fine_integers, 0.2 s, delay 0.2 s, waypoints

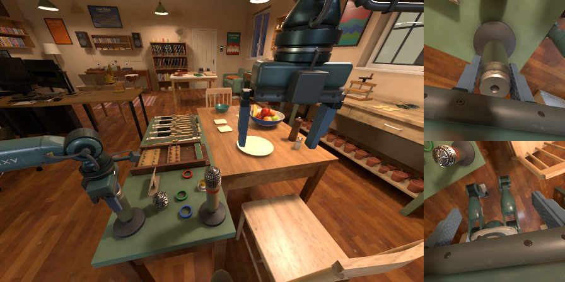R 338 -97 376, 0 0 -100, 0 -100 0, 110. L 371 307 122, 1 -1 -100, -89 -46 0, 42. Base. Camera 119 5 506, 85 5 -53, 6 -100 0
33832,-9716,37562,-31415,-8,-1,11000,37111,30709,12159,26808,-16348,117,4183,0,0,0

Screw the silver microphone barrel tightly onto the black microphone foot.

33845,-9727,37537,-31414,-8,5,11000,37105,30714,11959,25116,-18831,76,3164,-57,9,2
